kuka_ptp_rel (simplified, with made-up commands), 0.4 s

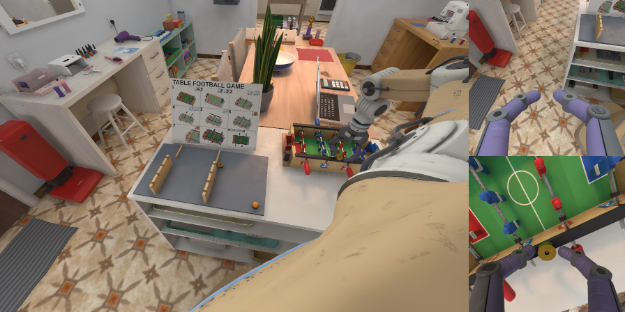R joints 19 91 -49 65 -63 12 -124, 185 -698 100, -1 0 -100, -98 -21 1, 31, tips 0 -24 146, 0 24 147. L joints -9 58 22 115 -65 -5 153, 407 381 216, 63 -44 -64, -57 -82 0, 17, tips 0 17 146, 0 -17 146. Torso joints 536. Base. Head -40 48. Camera 77 -52 654, 51 -43 -74, -64 -77 0

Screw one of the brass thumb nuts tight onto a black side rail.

R: PTP_REL {A1 -0.69, A2 0.46, A3 -0.22, A4 0.41, A5 1.08, A6 0.82, A7 -9.34}
R: GRIP(7.5)
R: SET_thumb({thumb_x 0.0, thumb_y 4.3, thumb_z 0.0})
R: SET_index({index_x 0.0, index_y -6.3, index_z -0.8})
L: GRIP(17.4)
